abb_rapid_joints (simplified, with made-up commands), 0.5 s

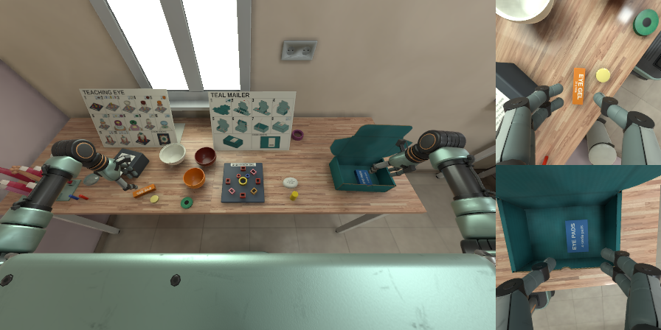R joints 8 55 82 54 -84 86, 475 -570 133, 16 -2 -99, -5 -100 2, 66, tips 0 -42 145, 12 41 147, -12 41 147. L joints 1 54 92 62 -87 30, 442 485 115, 9 -12 -99, -88 -47 -2, 44, tips 0 31 145, 12 -30 146, -12 -29 147. Torso joints 740. Base. Head 0 57. Camera 122 0 738, 54 0 -84, 0 -100 0
T_ROB_R: MoveAbsJ [8.4,55.3,81.5,54.3,-84.3,85.9], v10, fine, tool0;
T_ROB_R: g_MoveTo 65.9;
T_ROB_R: Set_thumb [0.0,-42.2,145.5];
T_ROB_R: Set_index [11.5,41.0,146.7];
T_ROB_R: Set_middle [-11.5,40.8,146.7];
T_ROB_L: MoveAbsJ [0.8,54.5,91.9,61.6,-86.5,29.6], v10, fine, tool0;
T_ROB_L: g_MoveTo 43.8;
T_ROB_L: Set_thumb [0.0,31.1,145.4];
T_ROB_L: Set_index [11.5,-30.1,146.4];
T_ROB_L: Set_middle [-11.5,-29.4,146.5];
Set_torso [740.4];
Set_base [0.0,0.0,0.0];
Set_head [0.0,57.4];

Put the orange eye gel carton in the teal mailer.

T_ROB_R: g_MoveTo 66.5;
T_ROB_R: Set_thumb [0.0,-41.8,145.5];
T_ROB_R: Set_index [11.5,40.9,146.8];
T_ROB_R: Set_middle [-11.5,41.1,146.7];
T_ROB_L: MoveAbsJ [1.7,44.6,80.9,52.7,-81.0,20.9], v200, fine, tool0;
T_ROB_L: g_MoveTo 43.6;
T_ROB_L: Set_thumb [0.0,30.6,144.9];
T_ROB_L: Set_index [11.5,-30.4,146.5];
T_ROB_L: Set_middle [-11.5,-29.8,146.6];
Set_base [0.0,0.1,0.0];
